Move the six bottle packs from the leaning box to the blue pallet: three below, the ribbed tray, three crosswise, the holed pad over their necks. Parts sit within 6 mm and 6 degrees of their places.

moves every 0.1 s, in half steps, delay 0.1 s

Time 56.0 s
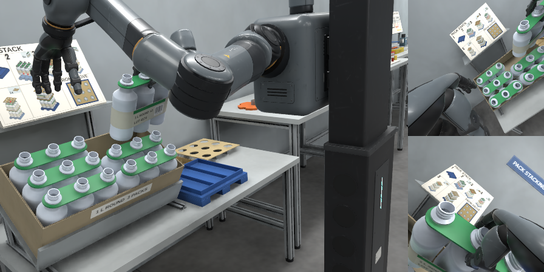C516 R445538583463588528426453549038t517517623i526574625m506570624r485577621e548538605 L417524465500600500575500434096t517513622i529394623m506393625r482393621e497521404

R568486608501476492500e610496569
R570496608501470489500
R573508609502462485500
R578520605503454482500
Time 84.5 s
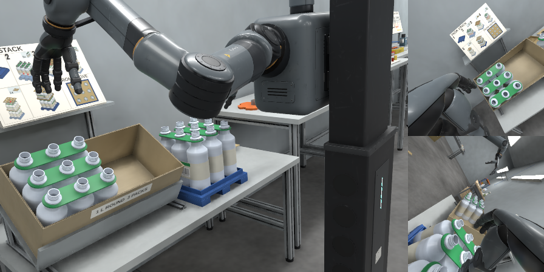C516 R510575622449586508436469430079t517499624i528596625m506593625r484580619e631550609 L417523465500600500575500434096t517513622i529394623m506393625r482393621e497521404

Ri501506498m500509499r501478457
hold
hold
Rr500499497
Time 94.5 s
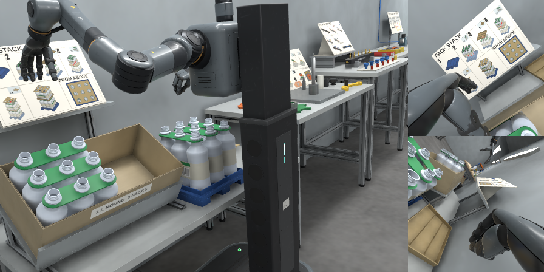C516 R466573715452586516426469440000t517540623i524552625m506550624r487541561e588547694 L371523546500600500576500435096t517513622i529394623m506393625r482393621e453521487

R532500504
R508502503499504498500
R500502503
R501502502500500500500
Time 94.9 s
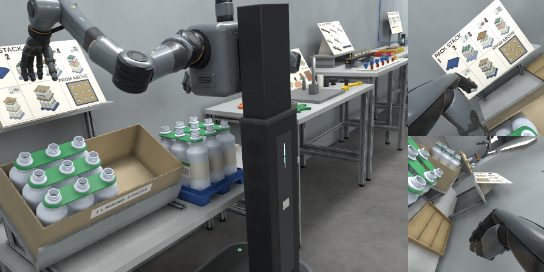C516 R475572715453586520421469447000t517540623i524552625m506550624r487541561e597545688 L371523546500600500576500435096t517513622i529394623m506393625r482393621e453520487

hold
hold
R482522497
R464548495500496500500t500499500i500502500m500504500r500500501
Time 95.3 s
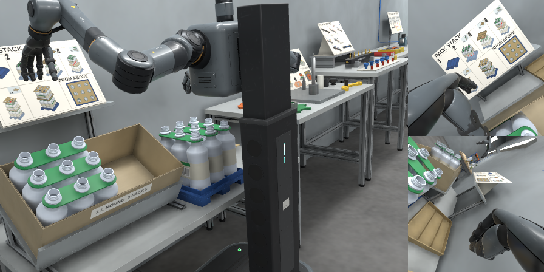C516 R475572715453586520421469447000t517540623i524552625m506550624r487541561e597545688 L372523546500600500576500435096t517513622i529394623m506393625r482393621e453521487

R450572491500494500500t500491501i501510501m500512501r500499504
R440588489500492500500t500486501i501515501m500514501r500499505
R436598487501490502500t500487501i501513500m500514501
R436602487501490502500t500492500m500508500r500500502
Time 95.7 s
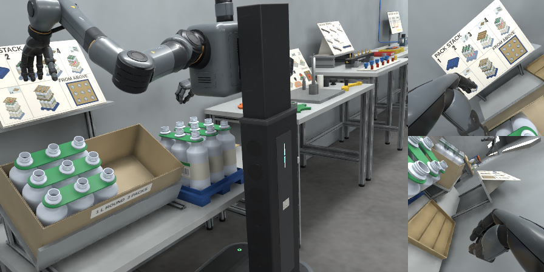C516 R465587713453586518423469444010t517533624i525560625m506560625r487540564e588552691 L371523546500600500576500435096t517513622i529394623m506393625r482393621e453521487

R439604487500490503500r500500501
R440604489498488501500
R440604489500486500500i500501500
R443604489501486502500
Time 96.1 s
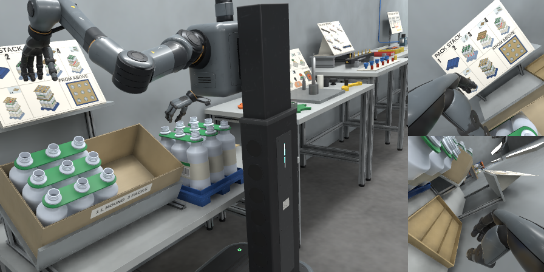C516 R451610710451586513428469438025t516526624i525567625m506568625r487540566e572563691 L371523546500600500576500435096t517513622i529394623m506393625r482393621e453521487

R445604489501486502500
R450596491500486500500
R462574493500488500500
R473552494500492500500
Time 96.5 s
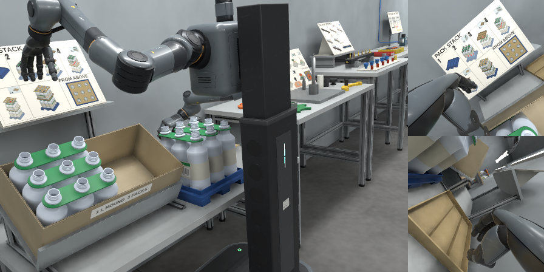C516 R439633708449586508436468430026t516525624i525568625m506568625r487540567e552570688 L371523546500600500576500435096t517513622i529394623m506393625r482393621e453521487

R487528498
hold
hold
hold
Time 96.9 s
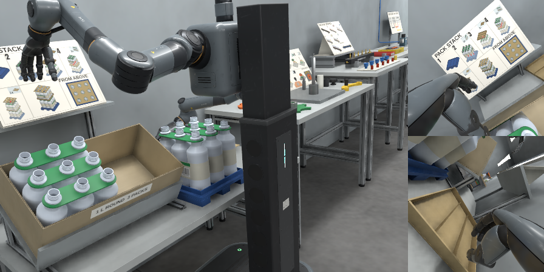C516 R435640707449586506439468428026t516525624i525568625m506568625r487540567e543570686 L371524546500600500576500435096t517513622i529394623m506393625r482393621e453521487

R503530497501500502500t500501500i500499500
R506562495t501505499i500497499m500498499
R505570496t500502500i500498500m500498500
R501560502t501504499i500498499m500498499
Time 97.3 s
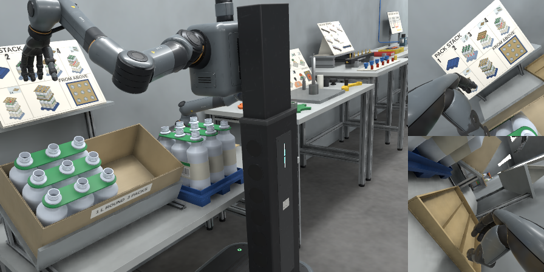C516 R436647706449586506439469427024t517527624i525567625m506567624r487540567e540572684 L372523546500600500576500435096t517513622i529394623m506393625r482393621e453521487

R498546501t500501500i500499500m500499500
R500532500t500503500i500496500m500496500
R502518499i500497501
R500506500t500503500i500496500m500496500
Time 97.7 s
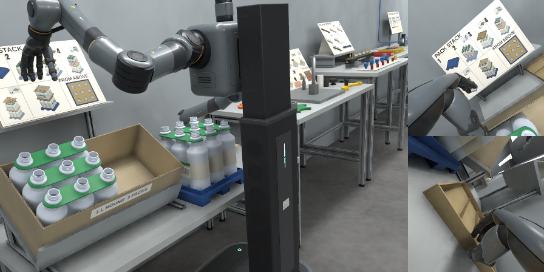C516 R436658706449586506439469427019t517530623i525565624m506565624r487540567e531571681 L371523546500600500576500435096t517513622i529394623m506393625r482393621e453521487

R500502500t500503500i500495500m500496500
Rt500503500i500495500m500496500
Rt500503500i500495500m500496500
Rt500503500i500495500m500495500
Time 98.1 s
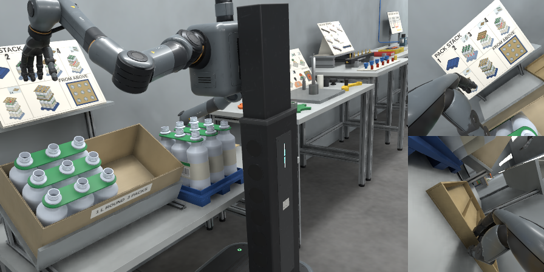C516 R436659706449586506439469427010t517533623i525559625m506559624r487540567e529571681 L371523546500600500576500435096t517513622i529394623m506393625r482393621e453521487

Rt500503500i499495500m500495500
R501496502t500503500i500495500m500498500
R504470505t500501500i500498500
R508438506t501511496i500495497m500495497r500500499
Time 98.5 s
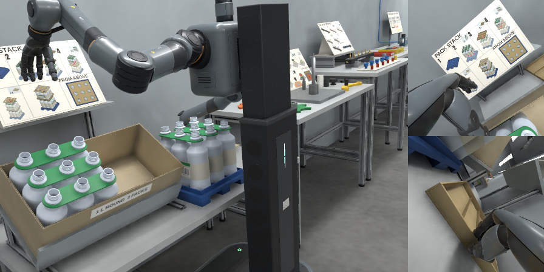C516 R436659706449586506439469427003t517535624i524554625m506556625r487540567e530571681 L371523546500600500576500435096t517513622i529394623m506393625r482393621e453521487

R512406508t502520492i499491495m500490495r500500497e584496530
R514382509t503525489i499488494m500488493
R514374507500498500500t503523490m500487493r500500497
R512370508r500500497
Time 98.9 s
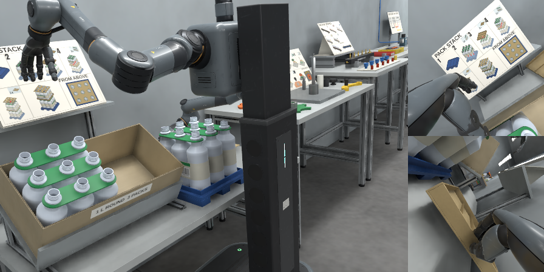C516 R439639708449586507438469427000t516538623i524553624m506556625r487540564e547570687 L372523546500600500576500435096t517513622i529394623m506393625r482393621e453521487

R512366511r500500497
R512370511t504522491r500500497
R512372511e530456535
R512370514m500487493r500501497
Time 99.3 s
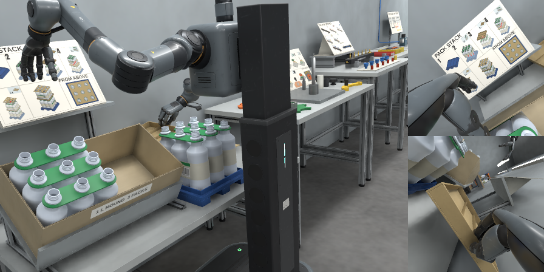C516 R441611711449586507439469427000t516538622i524553624m506556624r487540561e559563694 L371523546500600500576500435096t517513622i529394623m506393625r482393621e453521487

R513370512500500500500
R522378510499502498500
R549404510497510500500r500501499
R579436508498520501500
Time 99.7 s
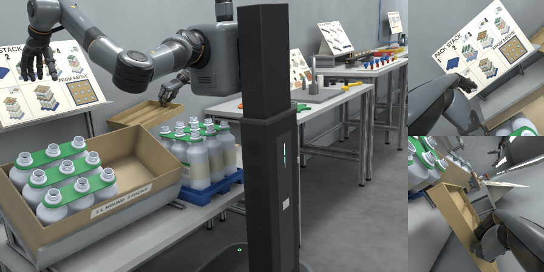C516 R445582714450586507438470428000t516538622i524553624m506555624r487541558e565553701 L371524546500600500576500435096t517513622i529394623m506393625r482393621e453520487

R605468504498526501500
R613486499498528501500
R592494499498524501500
R564498500500518500500
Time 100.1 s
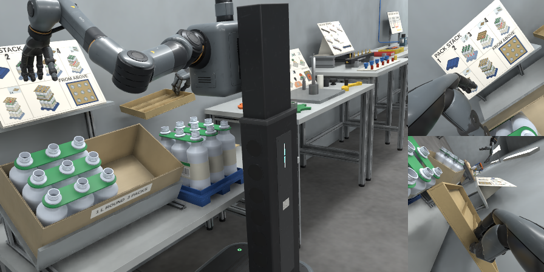C516 R466573715451586516426469440000t517538622i524553624m506555624r487542557e588545695 L372523546500600500576500435096t517513622i529394623m506393625r482393621e453520487

R534502502500510500500
hold
hold
hold
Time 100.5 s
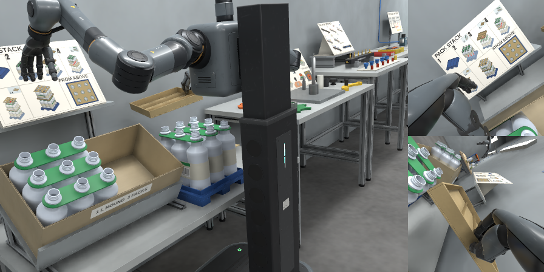C516 R475572715453586520421469447000t517538622i524553624m506555624r487542557e597543689 L371523546500600500576500435096t517513622i529394623m506393625r482393621e453520487

hold
B494500504
B483500510
B472500519
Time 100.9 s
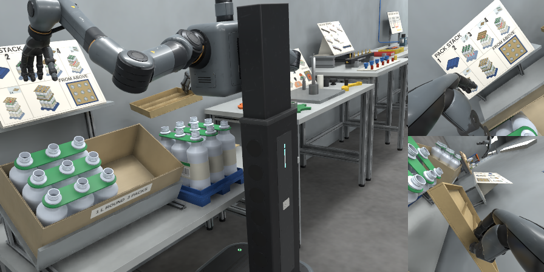C516 R475573715453586520421469446000t517538622i524553624m506555624r487542557e598543689 L372524546500600500576500436096t517513622i529394623m506393625r482393621e454520486

B462499526
R505494493 L508496491 B452498533
B445498536
B440498537
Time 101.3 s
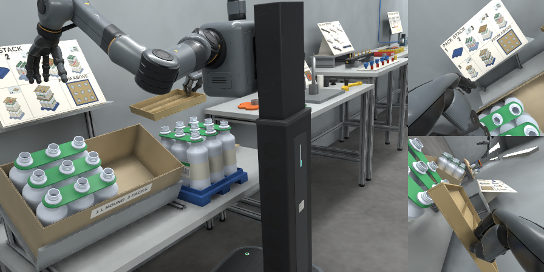C516 R478573700451586516426469441000t517538622i524553624m506555624r487542557e602543684 L388524524500600500581500441096t517513622i529394623m506393625r482393621e475520471

B436498539
B435498541
L506498498 B437498540
B440498538
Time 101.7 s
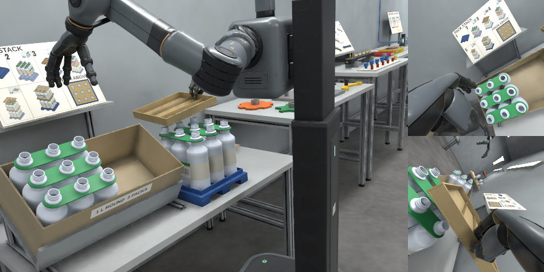C516 R487573677450586510433469432000t517538622i524553624m506555624r487542557e612543675 L419523491500600500587500452096t517513622i529394623m506393625r482393621e511520449

B445498535
Rt505522491i499488495m500486493r500501499 L497500505 B453498530
B463499523
B473499515
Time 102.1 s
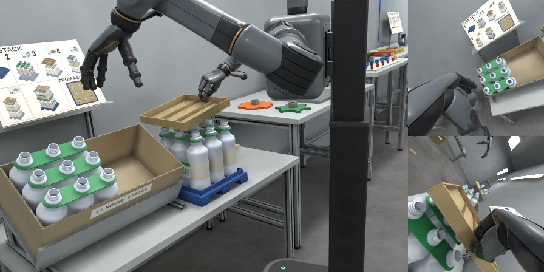C516 R497572656449586505441469425000t517538623i524553624m506555624r487542557e621543669 L450523464500600501592501462096t517513622i529394623m506393625r482393621e546521433

R495502504 L491502505 B484500508
hold
hold
hold
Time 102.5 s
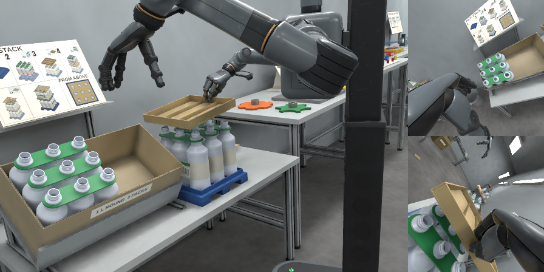C516 R501572651448586503444469423000t517538623i524553624m506554624r486543556e625543667 L460523457500600500593501464096t517513622i529394623m506393625r482393621e556521429

hold
hold
hold
hold
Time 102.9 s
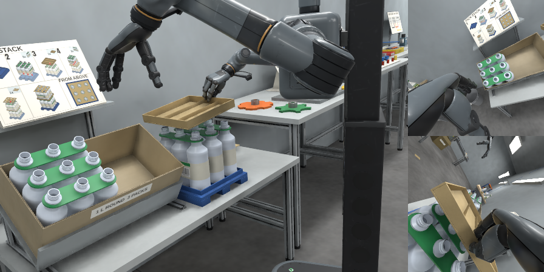C516 R500572651449586503443469424000t518538623i524553624m506554624r486543556e625543667 L459523458500600500593500464096t517513622i529394623m506393625r482393621e556520429

hold
R506522510494498505500
R516544518491496511500
R518552521491496511500
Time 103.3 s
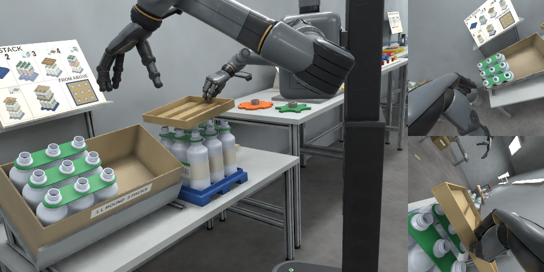C516 R501574652448585502444467424000t518538623i524553624m506554624r486543556e625544666 L459524457500600500593500464096t517513622i529394623m506393625r482393621e556520429

R514550519491496511500
R509540513
R502528506497500503500
R500514500
